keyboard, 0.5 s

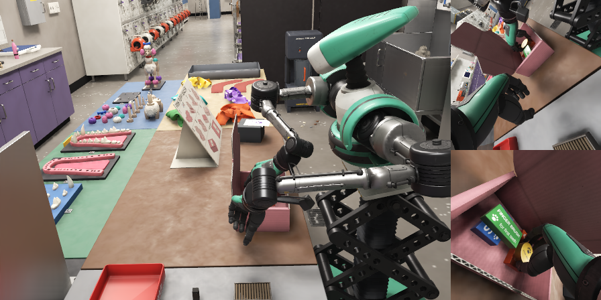R 89 634 1086, 3 92 38, -100 0 8, 45, tips 15 18 125, 20 77 125, 4 79 125, -13 72 122, -27 74 109. L 22 576 793, -28 96 1, -2 1 -100, 32, tips 15 -24 124, 21 -71 125, 4 -70 125, -12 -71 121, -27 -73 109. Base. Camera 1476, -2 40 92, 100 5 0

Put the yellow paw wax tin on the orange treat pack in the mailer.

R> z16 thumb 0 -14 0 index 0 11 1 middle 0 9 0 ring 0 11 0 little 0 11 0 L> x1
